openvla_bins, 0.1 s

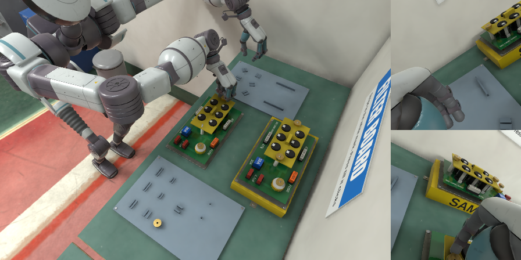R 129 -152 1133, 0 61 79, 60 63 -49, 7, tips 16 39 153, 27 79 155, 9 55 88. L 256 -352 1178, -1 59 80, -84 -44 31, 29, tips 22 -33 153, 34 -82 155, 9 -83 154. Base. Camera 1721, 2 -58 -81

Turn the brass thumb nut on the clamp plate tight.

128 128 128 128 128 128 0 127 122 130 127 134 130 128 128 128 128 128 128 128 128 128 63 128 128 128 128 128 128 128 128 128 128 128 128
